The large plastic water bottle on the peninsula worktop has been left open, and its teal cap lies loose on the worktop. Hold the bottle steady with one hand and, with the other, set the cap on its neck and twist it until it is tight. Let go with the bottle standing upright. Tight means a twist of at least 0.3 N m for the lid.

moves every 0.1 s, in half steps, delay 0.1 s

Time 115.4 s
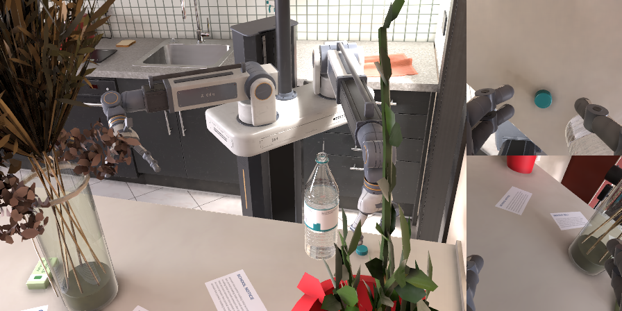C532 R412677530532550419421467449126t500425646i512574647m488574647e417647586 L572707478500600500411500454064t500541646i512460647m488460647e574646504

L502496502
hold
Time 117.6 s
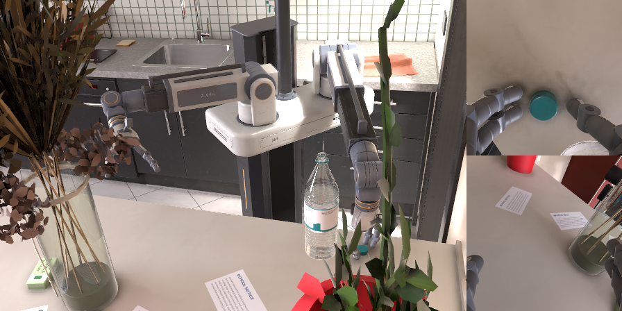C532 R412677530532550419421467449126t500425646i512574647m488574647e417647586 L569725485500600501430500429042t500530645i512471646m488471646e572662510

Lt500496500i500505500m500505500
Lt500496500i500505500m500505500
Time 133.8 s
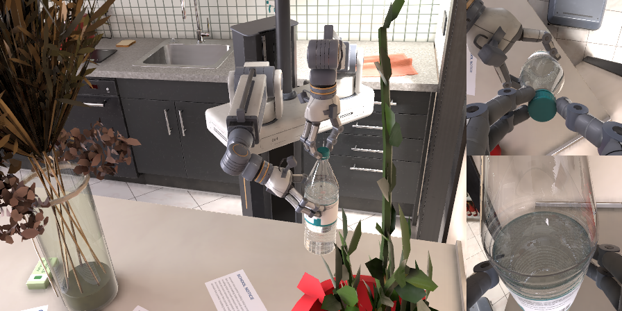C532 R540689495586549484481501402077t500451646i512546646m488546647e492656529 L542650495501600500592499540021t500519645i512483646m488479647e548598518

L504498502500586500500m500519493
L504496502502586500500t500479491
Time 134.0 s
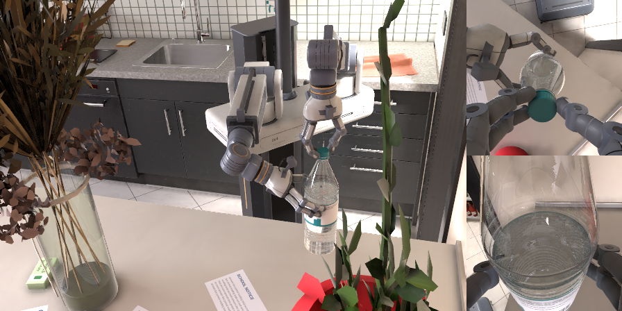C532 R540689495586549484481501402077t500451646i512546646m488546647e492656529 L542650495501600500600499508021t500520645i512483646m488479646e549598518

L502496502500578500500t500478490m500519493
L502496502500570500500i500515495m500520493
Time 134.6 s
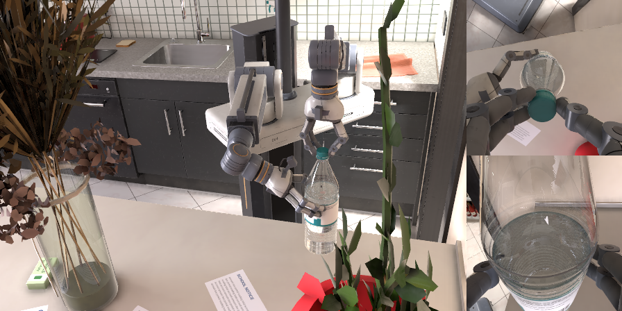C532 R540689495586549483481501402077t500451646i512545646m488546647e492656530 L543650495500600500582500442021t500519645i512483646m488480646e549598518

L500496504500520500500i500519492
L502496502
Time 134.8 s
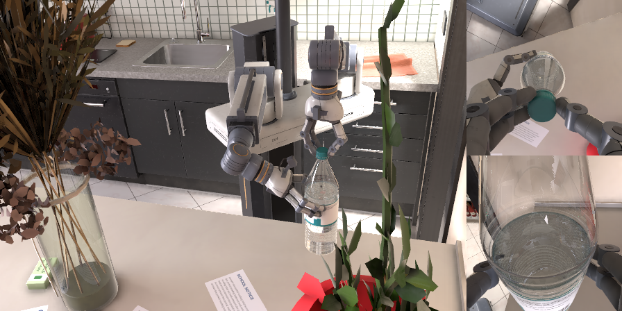C532 R540689495586549483480501402077t500451646i512545646m488546647e492656530 L543650495500600500577500436020t500519645i512483646m488480646e549598518

hold
hold
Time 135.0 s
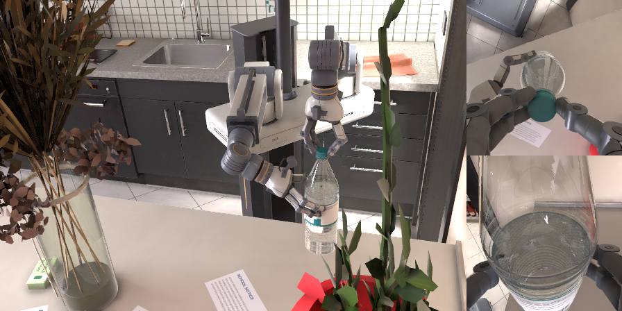C532 R540689495585549483480501402077t500451646i512545646m488546647e492656530 L543650494500600500577500436020t500519645i512483646m488480646e549598518

L500496504500512500500
L500496504500522500500
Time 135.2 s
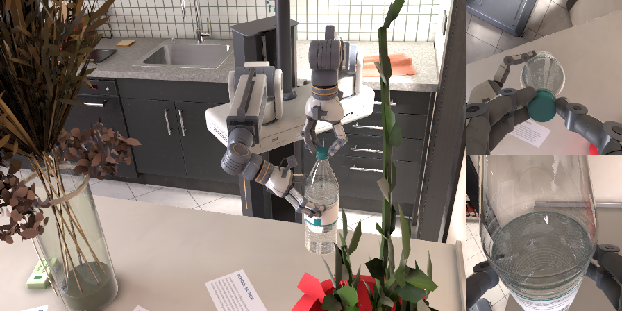C532 R540689495585549483480501402077t500451646i512545646m488546647e492656530 L543650495500600500575500434020t500519645i512483646m488480646e549598518

L500496504500522500500
L502496502498518500500
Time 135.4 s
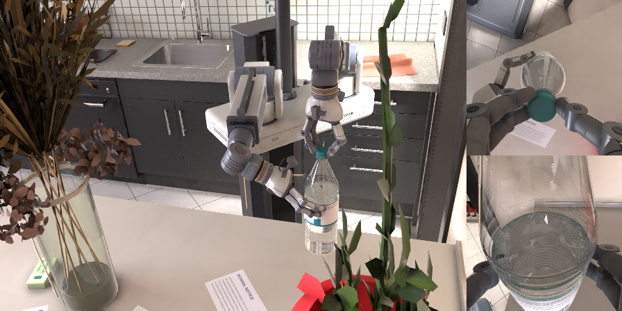C532 R540689495585549483480500402077t500451646i512545646m488546647e492656530 L543650495500600500570500429020t500519645i512483646m488480646e549598518

L502496502498512500500
hold
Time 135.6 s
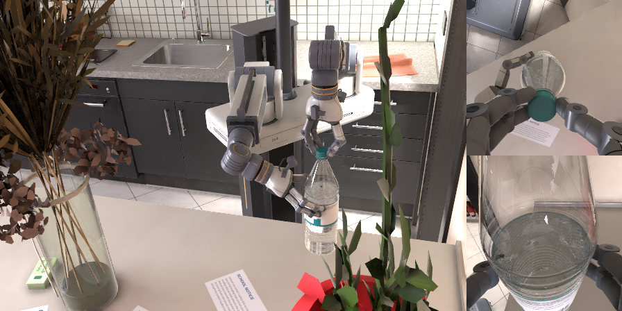C532 R540689495585549483480500402077t500451646i512545646m488546647e493656530 L543650494500600499567500426020t500519645i512483646m488480646e549598518

hold
R500500502t500511500i500492500m500492500 L500494504t500486494i500510496m500512496
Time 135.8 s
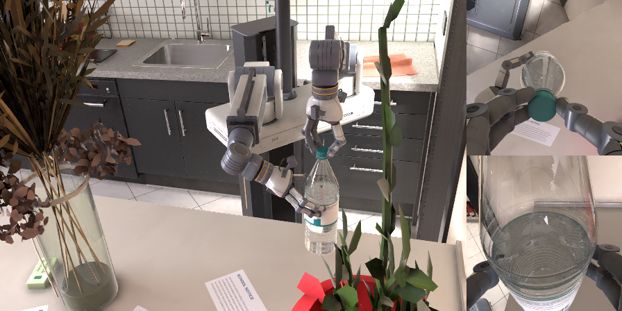C532 R540689495585549483480500402077t500451646i512545646m488546647e493656530 L543650494500600499567500426020t500519645i512483646m488480646e549598518

Rt500499500i500500501m500500501 Lt500501500i500501500m500501500
R500498504t500499500i500502500m500502500 Lt500501500i500499500m500499500
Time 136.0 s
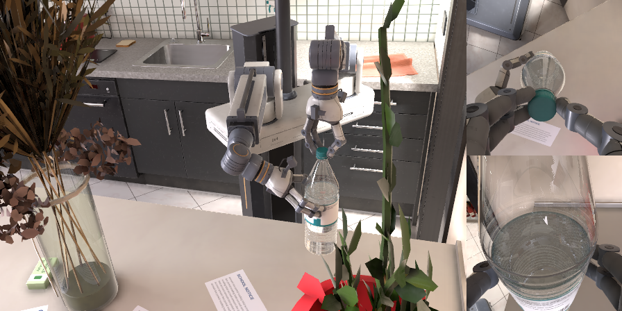C532 R540689495586549483480500402079t500450646i512546646m488546647e492656530 L543650495500600499567500426022t500520645i512482646m488479647e549598518

Rt500498500i500502500m500503500 L502492502t500502500i500498500m500497500
Rt500497500i500503500m500503500 L502488504t500502500i500497500m500496500
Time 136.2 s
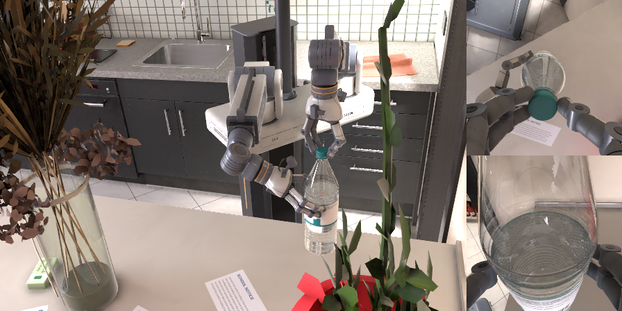C532 R540689495586549483481500402083t500448646i512548646m488549647e492656530 L543650495500600499567500425026t500522645i512480646m488478647e549597518

R500498502t500493500i500508500m500507500 L504480506t500508500i500492500m500492500
R494498502t500486500i500517500m500515500 L506466512494502500500t500516500i500483500m500483499
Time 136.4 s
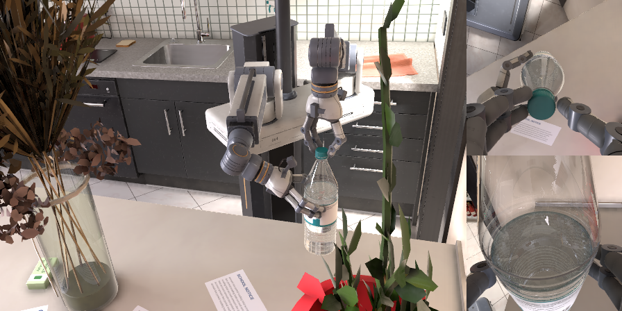C532 R540689495586549484481500402088t500446646i512551647m488551647e492656530 L543648495500600499566499425032t500524645i512477646m488474647e549596518

R486498503t500485500i500518500m500517500 L511454522484502503500m500484499
R470496505t500491500i500512500 L517450535474500507500t500509500m500492500
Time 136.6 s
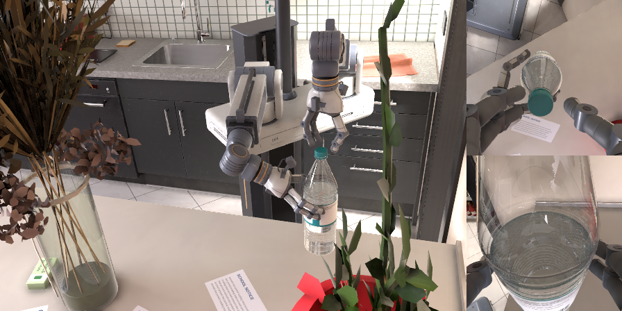C532 R539689495586549484481500402110t500435646i512563647m488562647e491657530 L544643497499600494566496425053t500535645i512466647m488463647e551592523

R454494512t500496499 L524452547468500509500t500504500m500499500
R441492516 L528456557466500509500
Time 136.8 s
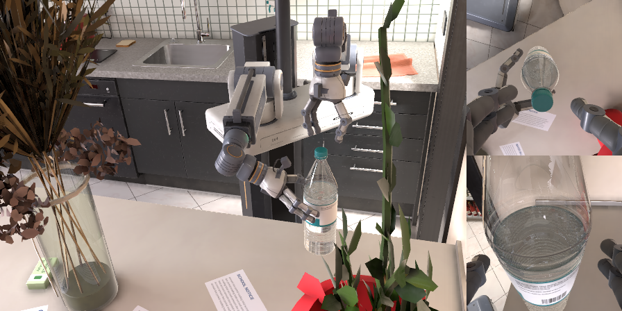C532 R534689496586549484481500402118t500432646i512568647m488568647e487656530 L546638501496598482566489426059t500538645i512463646m488461647e555589534

R433488517t500499500 L530460561468500507500
R431486517t500499500 L530468557476500505500
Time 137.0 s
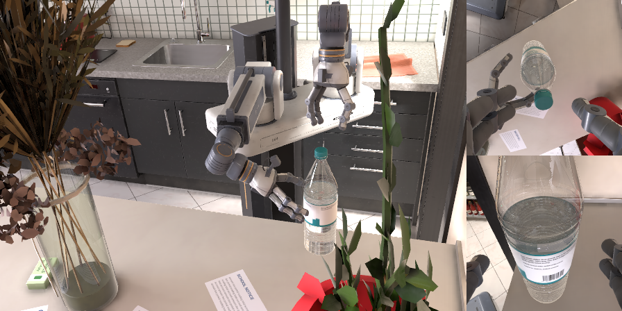C532 R526688498586549484481500402119t500432645i512568647m488568647e481656531 L549634507493595470567482427059t500539645i512463646m488461647e559588547

R433484515 L526476549484500505500
R440484512 L519484537490500502500
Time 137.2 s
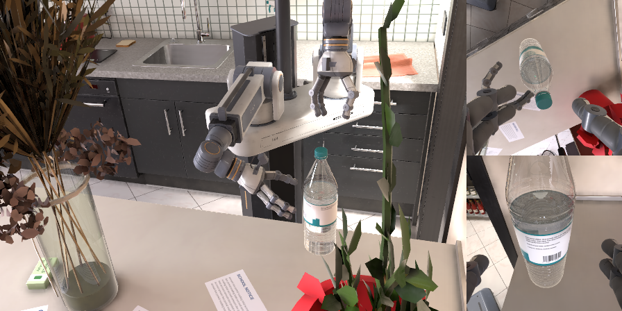C532 R519686499586549484481500402120t500431645i512568647m488568647e475654532 L552631512491593464567479429059t500539645i512463646m488461647e563588555

R448486512 L513490524
R464488509 L506494510
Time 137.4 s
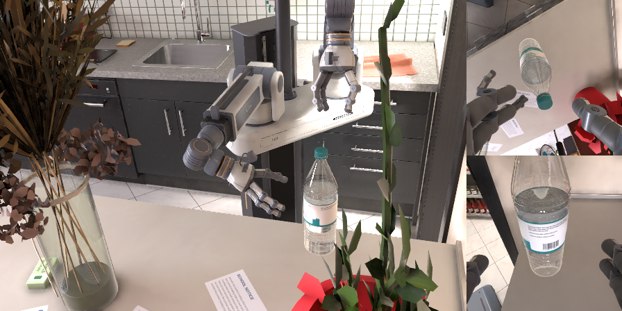C532 R513685500586549484481500402120t500431645i512568647m488568647e471653533 L554630515491592462567477429060t500539645i512463646m488461647e564588559

R480490505 L502496504500500500500
R492494502
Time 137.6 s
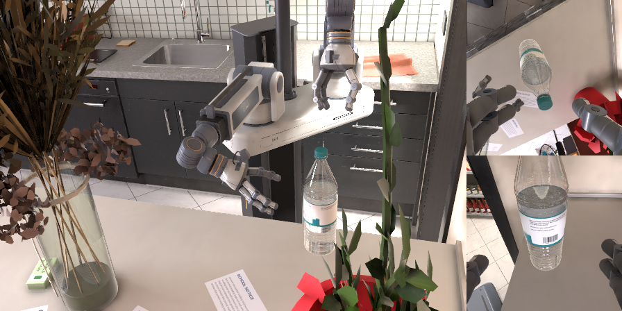C532 R510684501586549484481500402120t500431645i512568647m488568647e469653533 L554630515491592462567477429060t500539645i512463646m488461647e564588559

hold
R500498502
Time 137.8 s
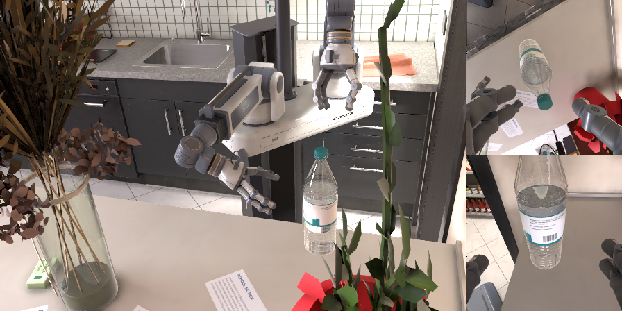C532 R510684501586549484481500402120t500431645i512568647m488568647e469653533 L554630515491592462567477429060t500539645i512463646m488461647e564588559

hold
hold
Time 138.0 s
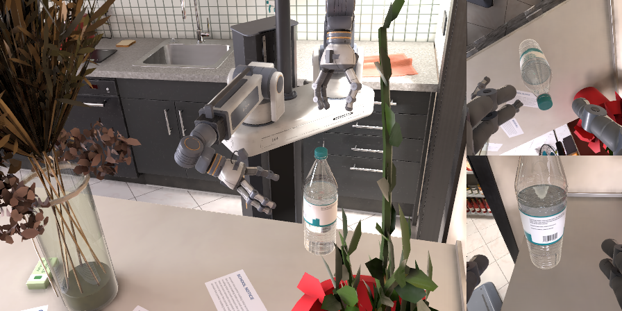C532 R510684501586549484481500402120t500431645i512568647m488568647e468653533 L554630515491592462567477429060t500539645i512463646m488461647e564588559

hold
hold
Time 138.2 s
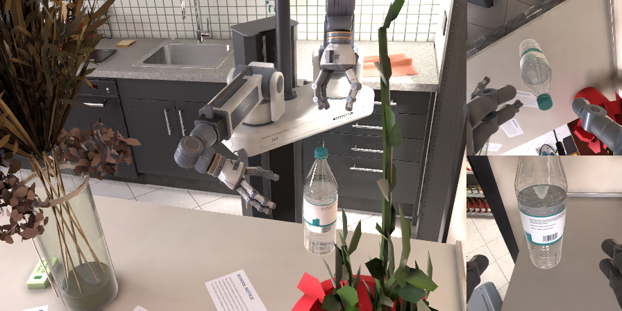C532 R510684501586549484481500402120t500431645i512568647m488568647e468653533 L554630515491592462567477429060t500539645i512463646m488461647e564588559

hold
hold
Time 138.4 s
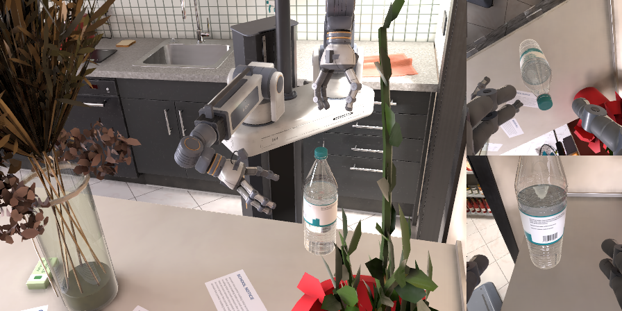C532 R510684501586549484481500402120t500431645i512568647m488568647e468653533 L554630515491592462567477429060t500539645i512463646m488461647e564588559

done
